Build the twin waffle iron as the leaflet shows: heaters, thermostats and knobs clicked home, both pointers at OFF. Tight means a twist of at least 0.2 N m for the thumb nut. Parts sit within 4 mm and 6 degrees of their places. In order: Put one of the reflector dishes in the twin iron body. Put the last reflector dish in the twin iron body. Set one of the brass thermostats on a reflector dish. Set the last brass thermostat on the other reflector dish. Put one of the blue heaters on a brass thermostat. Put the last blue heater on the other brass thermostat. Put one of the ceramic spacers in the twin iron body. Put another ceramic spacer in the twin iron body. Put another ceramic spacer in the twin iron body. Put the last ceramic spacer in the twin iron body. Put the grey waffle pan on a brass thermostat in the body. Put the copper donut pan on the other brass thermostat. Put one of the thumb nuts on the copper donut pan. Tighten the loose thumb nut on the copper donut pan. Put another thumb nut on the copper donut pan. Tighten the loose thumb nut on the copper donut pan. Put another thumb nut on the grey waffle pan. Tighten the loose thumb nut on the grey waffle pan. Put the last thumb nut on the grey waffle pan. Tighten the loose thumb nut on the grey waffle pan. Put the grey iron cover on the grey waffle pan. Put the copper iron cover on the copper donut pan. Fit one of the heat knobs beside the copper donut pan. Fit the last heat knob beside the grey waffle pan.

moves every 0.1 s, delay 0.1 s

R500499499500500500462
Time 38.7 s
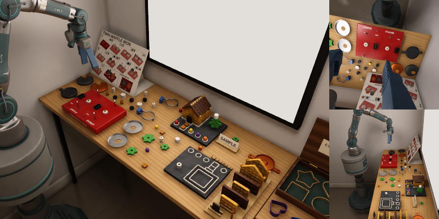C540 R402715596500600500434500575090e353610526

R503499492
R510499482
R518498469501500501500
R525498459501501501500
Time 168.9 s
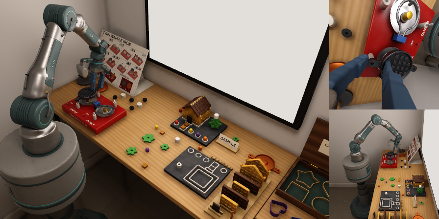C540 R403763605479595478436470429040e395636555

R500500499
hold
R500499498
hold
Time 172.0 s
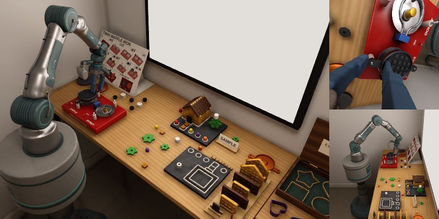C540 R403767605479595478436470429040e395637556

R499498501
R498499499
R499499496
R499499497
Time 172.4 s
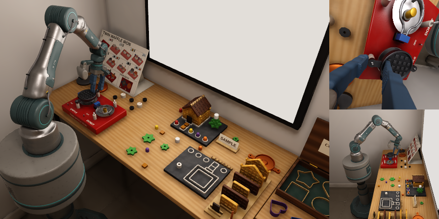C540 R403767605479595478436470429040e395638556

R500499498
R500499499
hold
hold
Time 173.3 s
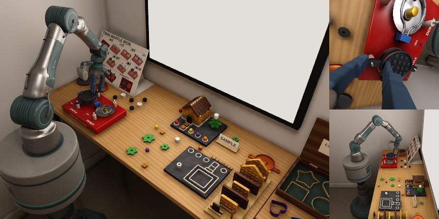C540 R403768605479595478436470429040e396638557

R499500498500500500508
hold
hold
hold
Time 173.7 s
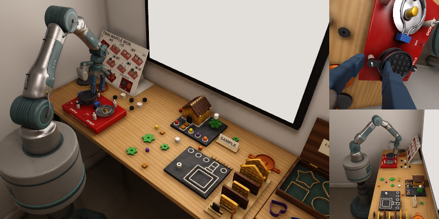C540 R403768605480595478436470429048e395638557

hold
R499499498
R499497497
R499487497
R499476498
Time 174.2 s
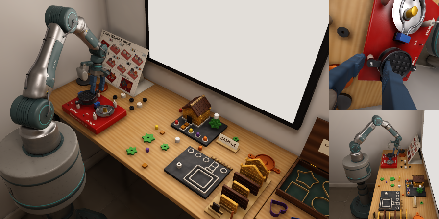C540 R402767605479595478436470429048e395637556

R500467498
R500466498
R500472499
R500480499
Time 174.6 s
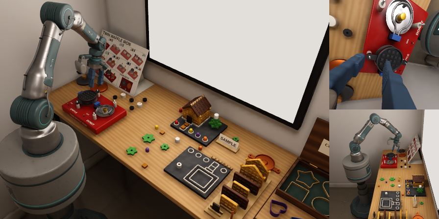C540 R402755605479595478436470429048e393631550

R500489499
hold
hold
hold
B500499500
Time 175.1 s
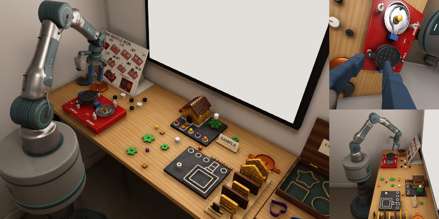C540 R402752605479595478436470429048e393630549

B501495500
B501488500
B502481500
B503474500
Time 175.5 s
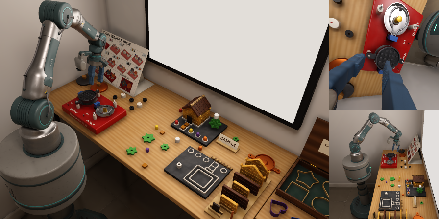C540 R404753603479595478436470429048e396630546

B504468500
B504463500
B505457500
B506451500
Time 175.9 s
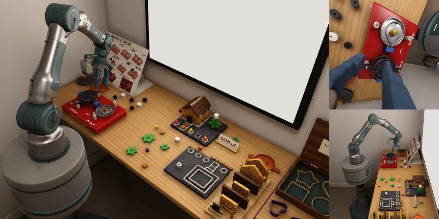C540 R415752594479595478436470429048e407630537

B506446501
B506442501
B507437500
B508433500
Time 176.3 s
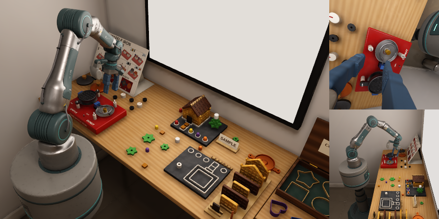C540 R431752579479595478436470429048e424630522

B508430500
B509427501
B509424500
B509423500
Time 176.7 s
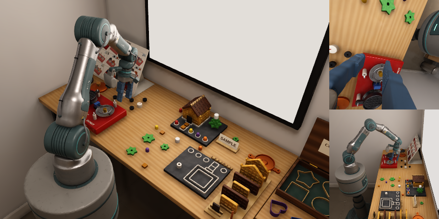C540 R452752560479595478436470429048e446630502

B509422500
B509421501
B509420501
B509421500
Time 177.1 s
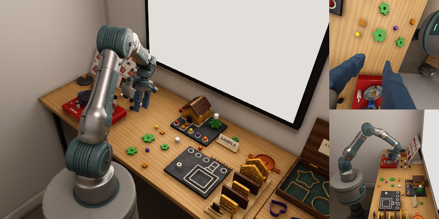C540 R476752539479595478436470429048e470630481

B509422500
B509424500
B508426501
B508429501
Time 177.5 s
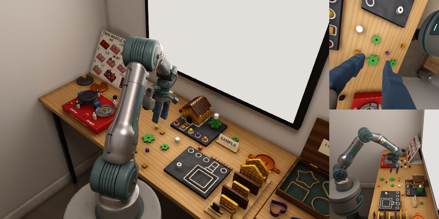C540 R500752518479595478436470429048e493630461

B508432501
B508436500
B507440500
B506444500
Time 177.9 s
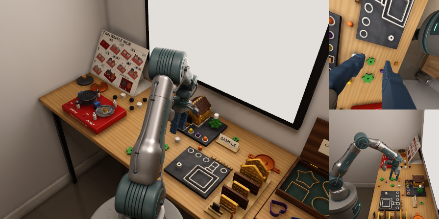C540 R520752501479595478436470429048e513630443

B506449500
B505454500
B504460500
R499499499 B504466500
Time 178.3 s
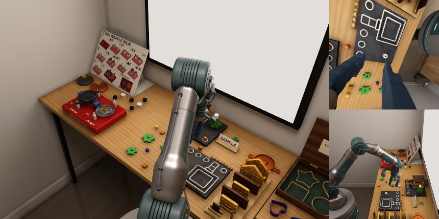C540 R535752487479595478437470429048e527630431

B503473500
B503479501
B502485501
B501492500
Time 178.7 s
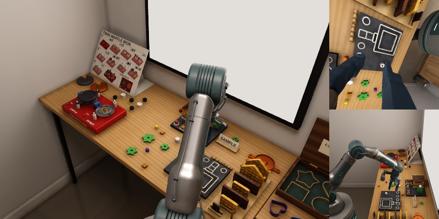C540 R543752480479595478437470429048e534630425

hold
hold
hold
hold
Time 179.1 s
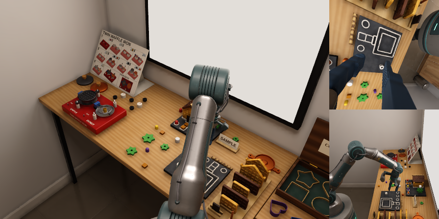C540 R543752479479595478437470429048e534630424

hold
R512498501500496500503
R525499504500490500500
R541499507500483500500
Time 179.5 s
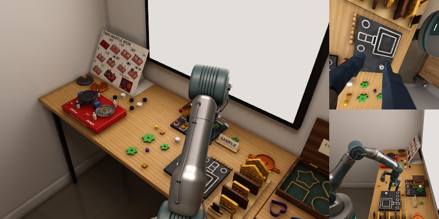C540 R546752480480595477439470427048e536632425

R551499509500477500500
R557499510501472500500
R558499510501469500500
R558499510500467499500
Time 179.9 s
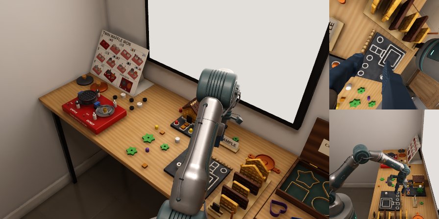C540 R567752484488595472467470411051e544639429

R558499510500465499500
R558502511501464499500
R558505511501463499500
R557510511501464499500
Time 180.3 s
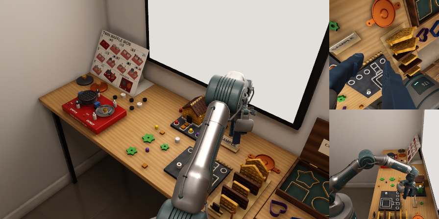C540 R590753489502595470512470405051e552648433

R555515511501465499500
R550524510501468499500
R542531509501471499500
R530535506501476499500
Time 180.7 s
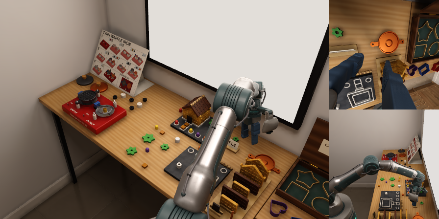C540 R611761493515595474553470421051e559659436

R518533504501482499500
R508527501501488499500
R503520500501492499500
R501510499
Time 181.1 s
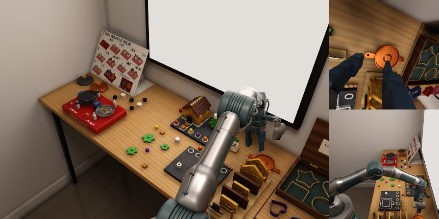C540 R618774495521595479570470435051e562665438

R500503499501498499500
hold
hold
hold
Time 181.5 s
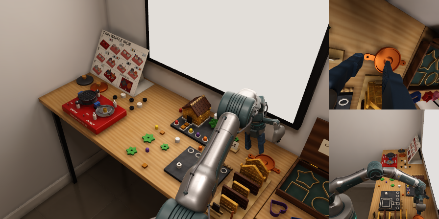C540 R618775495523595480571470437051e561665438

R498503499
R497509499
R496516499500501500500
R497519499
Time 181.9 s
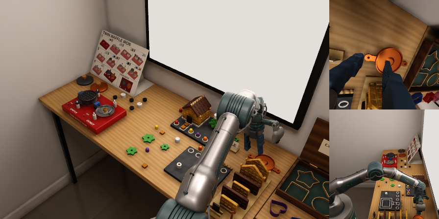C540 R617779495522595480571470436051e561667439

R498518498
R499515498
R499510499
R499507499
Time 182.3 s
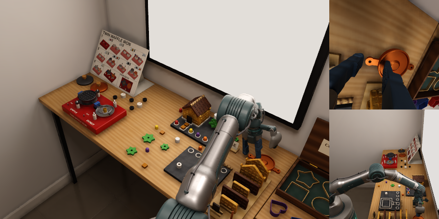C540 R617786495522595480571470436051e562671440

hold
R500502498500500500471
R500502498500500500500
hold
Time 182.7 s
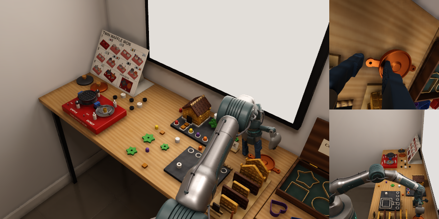C540 R617787495522596481571471436050e562671440

hold
hold
hold
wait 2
R500488497
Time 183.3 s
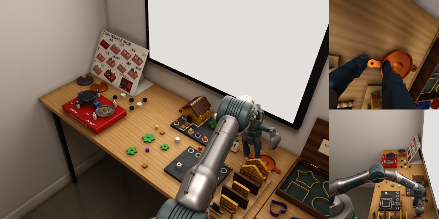C540 R617787496522595481571470436040e562671440

R500474497
R500455498
R499444497
R497438495
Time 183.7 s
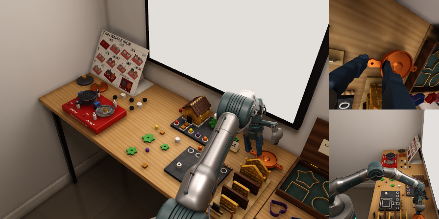C540 R617773495522596481571470436040e560662437

R495439491
R492441486
R489444480499503500500
R484451472499516500500
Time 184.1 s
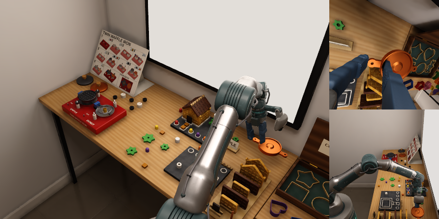C540 R614750490522596480570470435040e556646429

R479460466499531500500
R477474464499542500500
R477485463499546500500
R477493464499548500500
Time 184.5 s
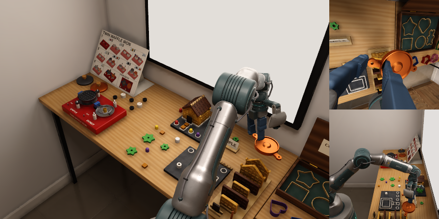C540 R605738477510596472530471409040e553636422

R477496464499548500500
R477499465499548500500
R477500465499546500500
R479501468499540501500
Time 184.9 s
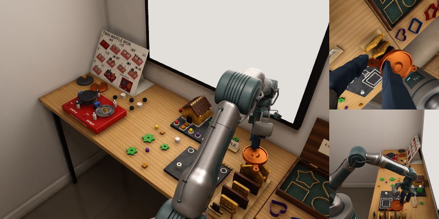C540 R596738463491596472468471410040e553629414

R481503471499534501500
R485505478499525501500
R489506484500517500500
R494503491500509500500
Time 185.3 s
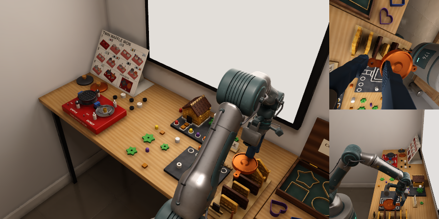C540 R589740455481596478437471428040e553625408

R498500496
hold
hold
hold
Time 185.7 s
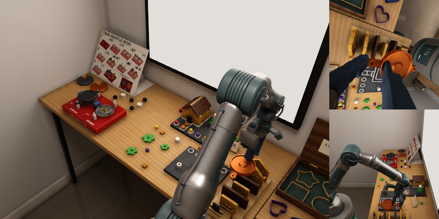C540 R589741454480596479435471430040e553624407

B500501500
B499505500
R499498499499500501500 B498511500
B497518500
